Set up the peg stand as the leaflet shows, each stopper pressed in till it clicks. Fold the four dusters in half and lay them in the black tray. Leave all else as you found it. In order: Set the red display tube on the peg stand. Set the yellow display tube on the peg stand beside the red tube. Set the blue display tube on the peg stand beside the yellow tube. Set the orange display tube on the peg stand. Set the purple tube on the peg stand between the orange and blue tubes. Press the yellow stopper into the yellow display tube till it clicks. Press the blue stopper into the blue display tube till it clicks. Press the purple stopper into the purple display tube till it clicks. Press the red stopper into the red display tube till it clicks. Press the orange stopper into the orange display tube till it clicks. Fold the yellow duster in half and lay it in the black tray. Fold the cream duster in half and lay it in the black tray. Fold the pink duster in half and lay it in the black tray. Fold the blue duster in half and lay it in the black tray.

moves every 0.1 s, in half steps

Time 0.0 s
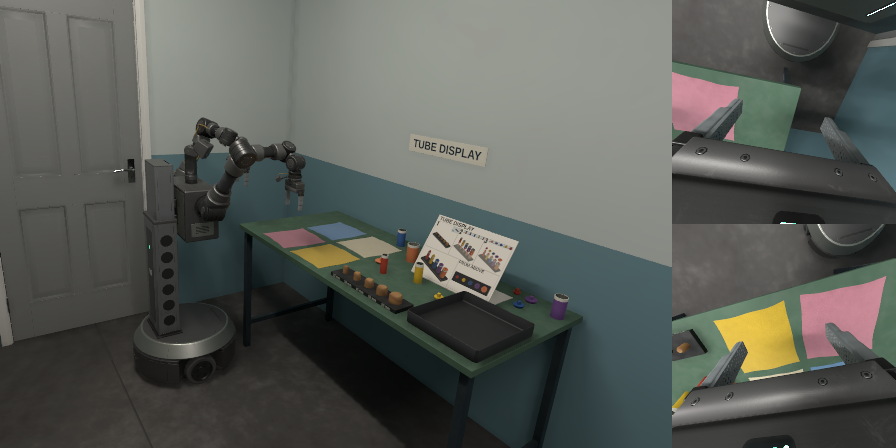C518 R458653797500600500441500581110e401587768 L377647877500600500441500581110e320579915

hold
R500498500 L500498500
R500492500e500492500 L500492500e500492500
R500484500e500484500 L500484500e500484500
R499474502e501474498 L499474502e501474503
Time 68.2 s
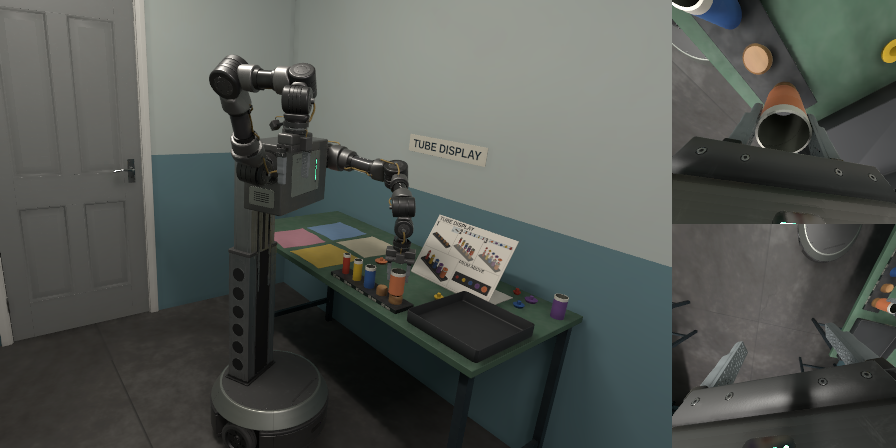C518 R477571572500600500545500590110e424505608 L574683667500600500599500484058e568590723

hold
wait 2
L500502500
L500506500
L502510501
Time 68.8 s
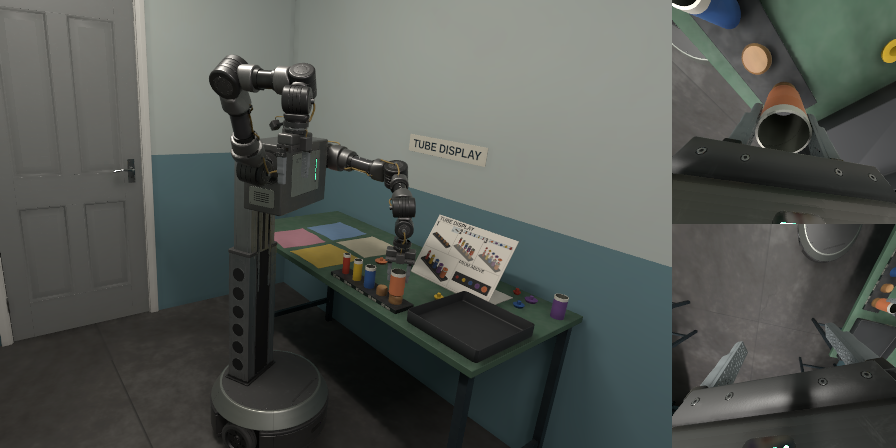C518 R477571572500600500545500590110e424505608 L574684667500600500599500484058e568590722

L502512501
L500512500
L500512500
L500512500
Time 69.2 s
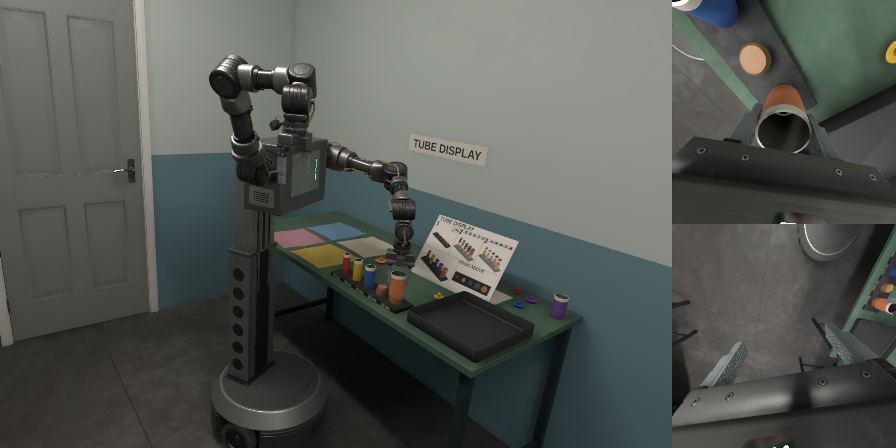C518 R477571572500600500545500590110e424505608 L574686667500600500599500484058e567592722

L500512500
L500514500
L502514501
L502512501
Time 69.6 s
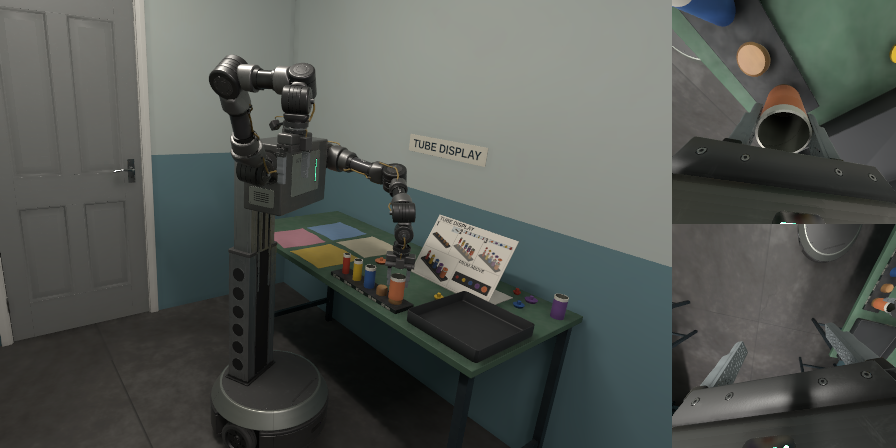C518 R477571572500600500545500590110e424505608 L574688667500600500599500484058e567594722

L502512501
L502512501e497504497
L502514501e496502498
L502512501
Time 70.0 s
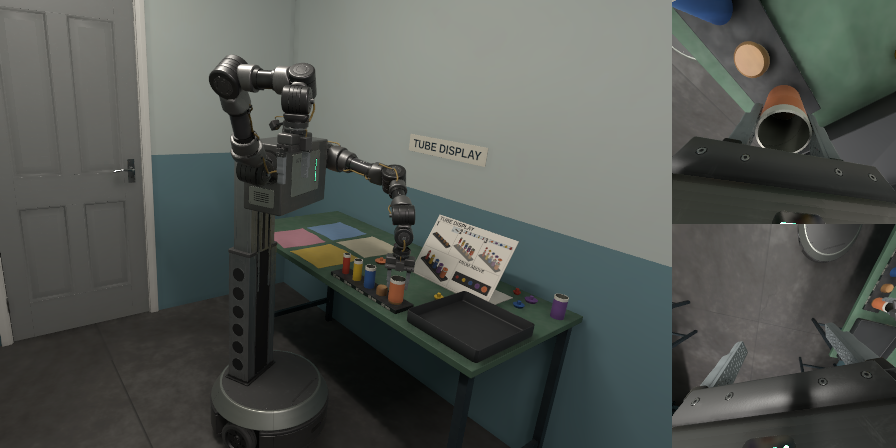C518 R477571572500600500545500590110e424505608 L574691667500600500599501484058e566595721

L500512500
L502512501
L502512501
L502510501
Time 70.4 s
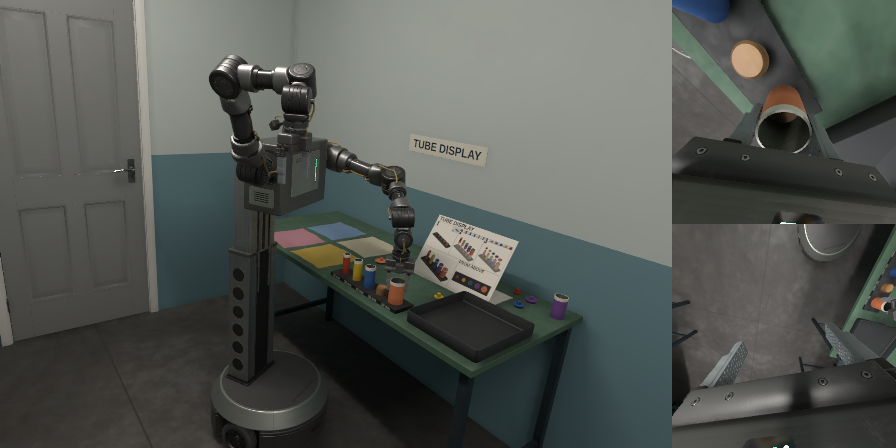C518 R477571572500600500545500590110e424505608 L574693667500600500599500484059e566596721

L500500500
L502500501
hold
hold
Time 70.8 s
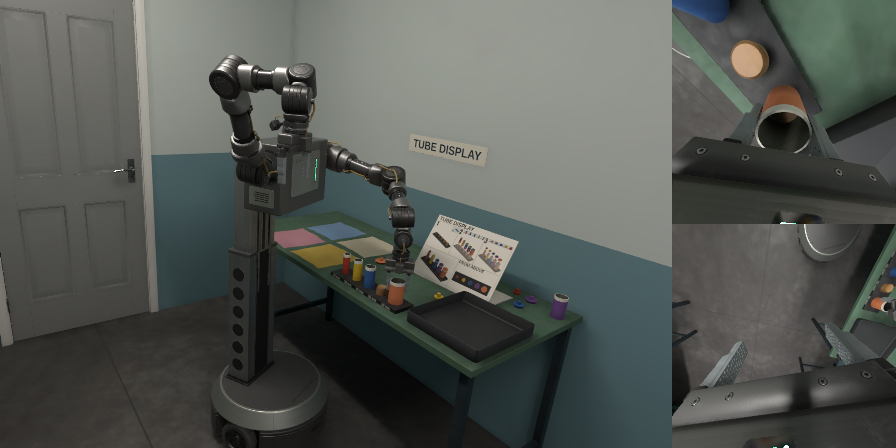C518 R477571571500600500544500590110e424505608 L574693667500600500599500484058e566596721

hold
hold
L502500501500500500530
hold
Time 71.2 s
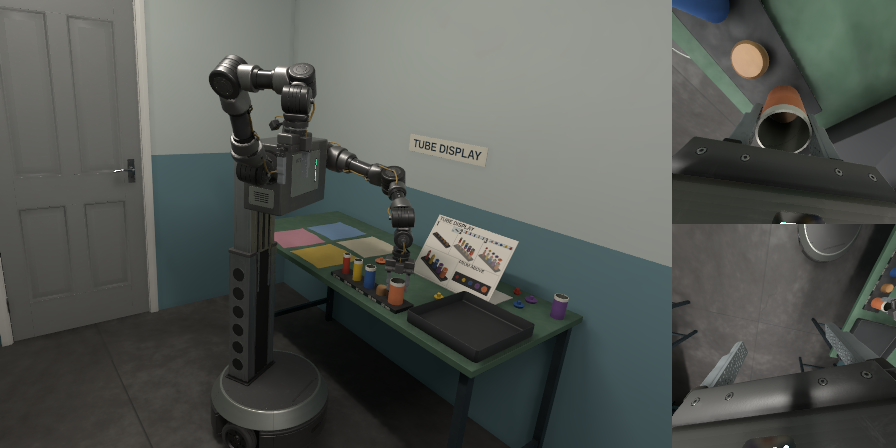C518 R477571572500600500545500590110e424505608 L574693667500600500599500484061e566596721

hold
hold
hold
hold
hold
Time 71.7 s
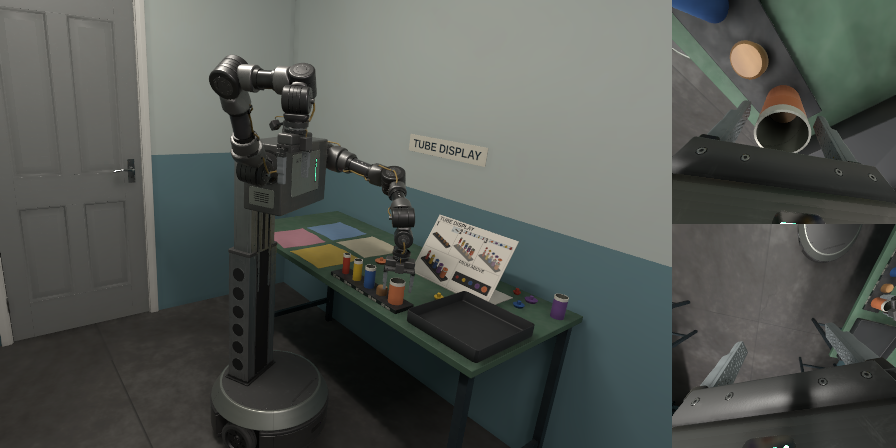C518 R477571572500600500545500590110e424505608 L574693667500600500599500484088e566596721

hold
L500496500
L500482500
L500462500
L500438500
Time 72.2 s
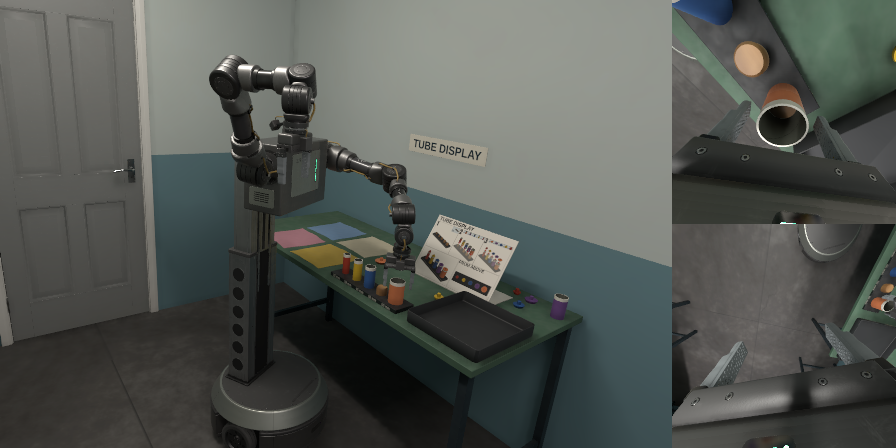C518 R477571571500600500545500590110e424505608 L574690667500600500599500484088e567594721

L501422503
L502410512
L504414523e524428531
L506430544500502500500e527424546
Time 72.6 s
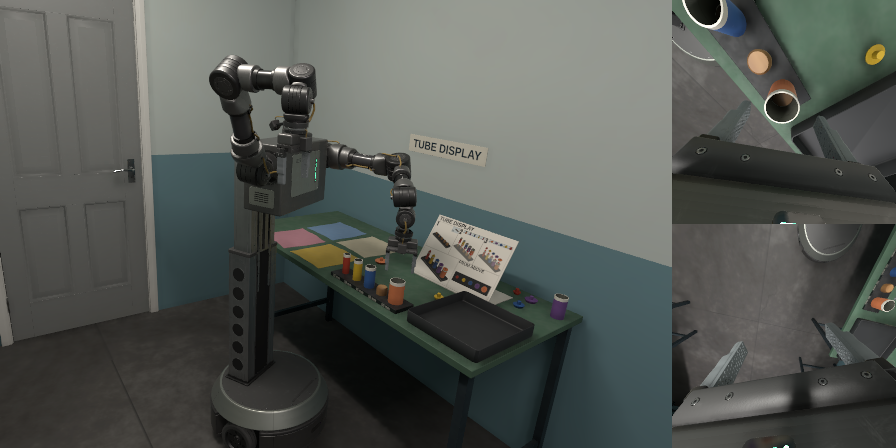C518 R477571571500600500545500590110e424505608 L575672670500600500599500484088e570582726

L508448566500506500500
L510466586500508500500
L511478600499510502500
L514486607501510503500
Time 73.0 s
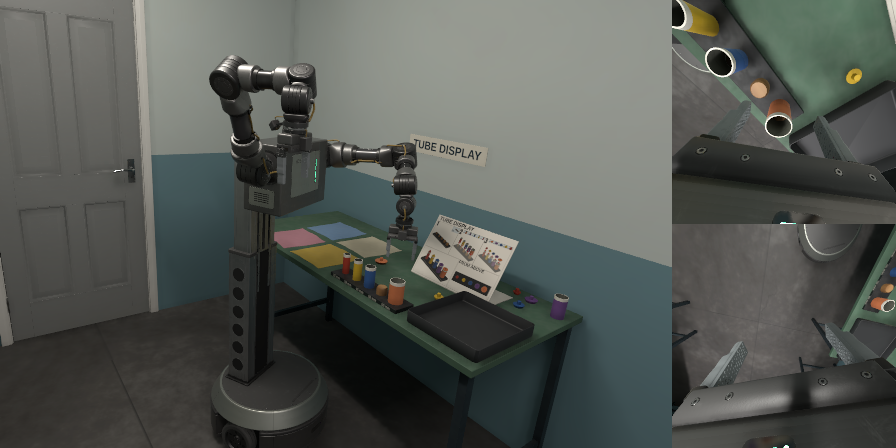C518 R477571571500600500545500590110e424505608 L576666684500600499598499479088e578573741

L514488609502510501500
L514486607502508501500
L512486607500508500500e520480603
L514486609500508500500e514478607
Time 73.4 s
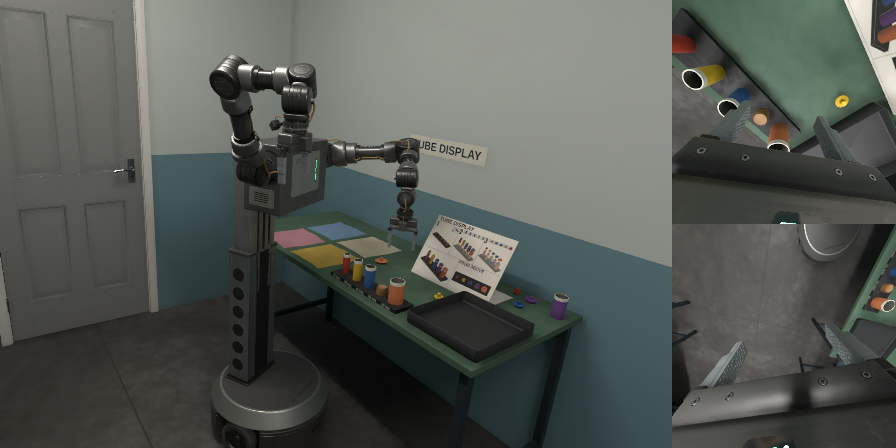C518 R477571571500600500545500590110e424505608 L580663708500600500596500473088e583570761

L513488611500510500500
L514488609502510501500
L514486609502510501500
L514486607502508501500
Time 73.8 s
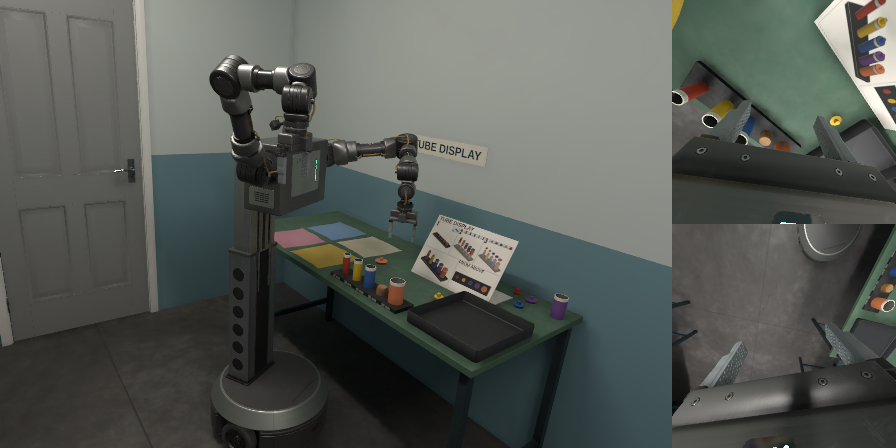C518 R477571572500600500545500590110e424505608 L582660729500600500594500466088e584568782

L514486609500508500500
L512486609500508500500e478490608
L512486609500510500500e471488607
L512488602502510501500
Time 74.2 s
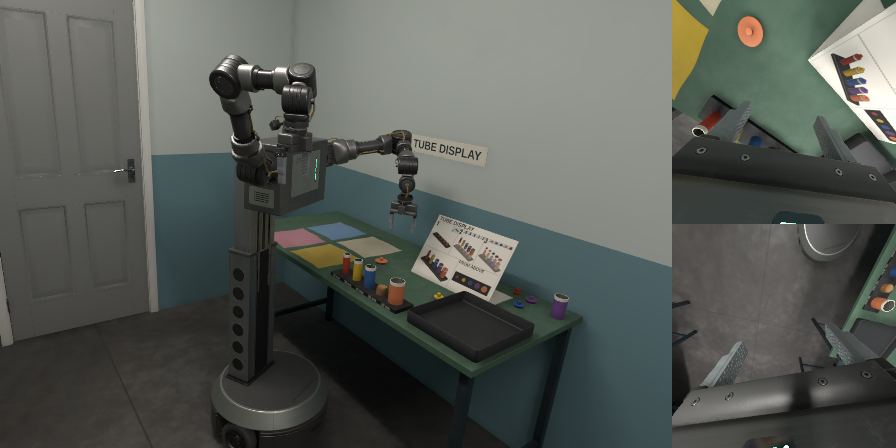C518 R477571572500600500545500590110e424505608 L585658751500600499592500460088e580566804

L511490593502508501500
L511490578500506500500
L508492566500506500500
L506494550
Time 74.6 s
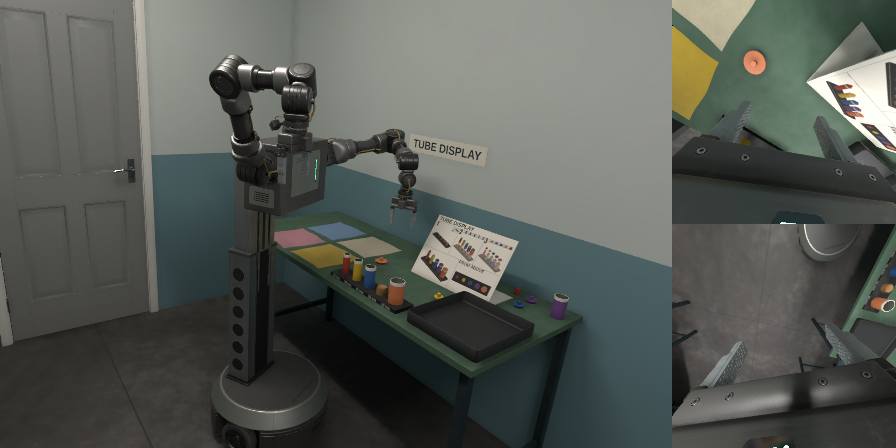C518 R477571572500600500545500590110e424505608 L587656764500600499590500457088e574567820

L503496536
L503498519
hold
hold
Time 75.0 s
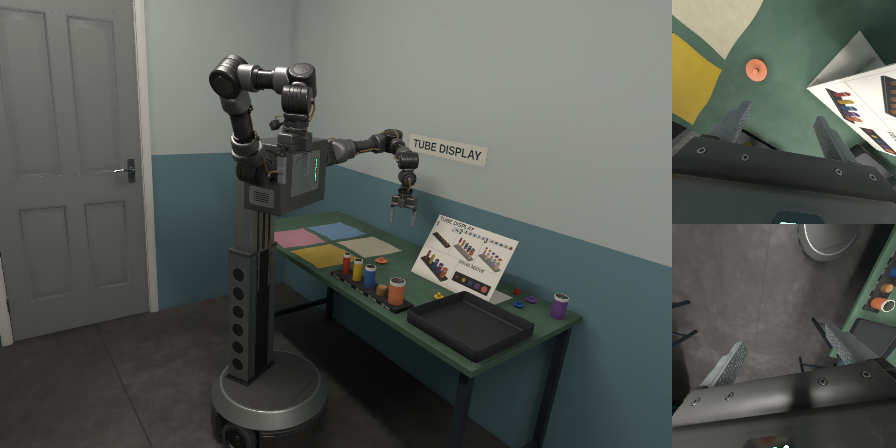C518 R477571572500600500545500590110e424505608 L587656769500600500590500456088e572567824

hold
hold
L500500500500502500500
B500500499
B500500492
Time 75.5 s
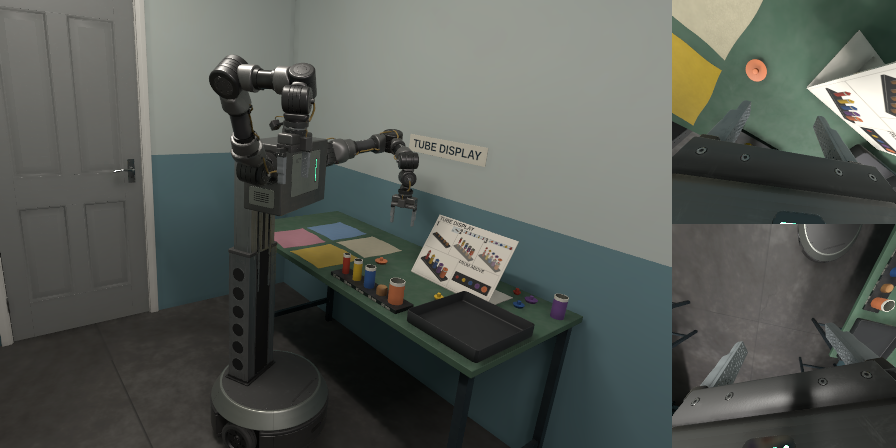C518 R477571572500600500545500590110e424505608 L587656769500600500590500455088e572567824

B500500478
R498500499 B500500462
R495500496 L497498497 B500500448
R493502495 L498498495 B500500438
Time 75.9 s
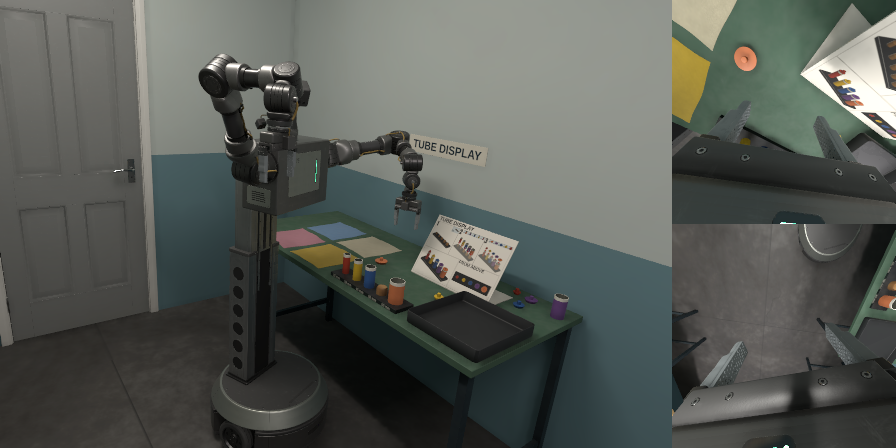C518 R465570570500600500551500586110e413505611 L590656759500600499586500449088e581567812

B500500431
R497500501 B500500424
B500500424
L500500500 B500500424
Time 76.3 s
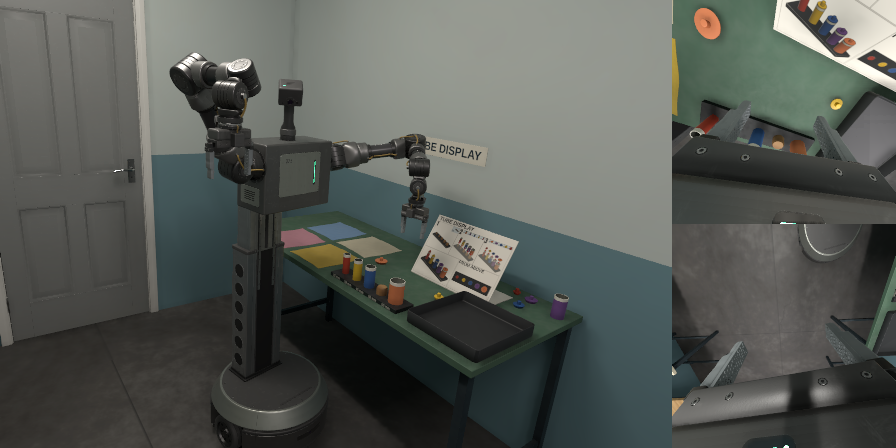C518 R428571570500600500569500572110e389505621 L593656724500600500572500430088e596567781

B500500429
B500500436
R500500500 L499500502 B500500445
B500500458
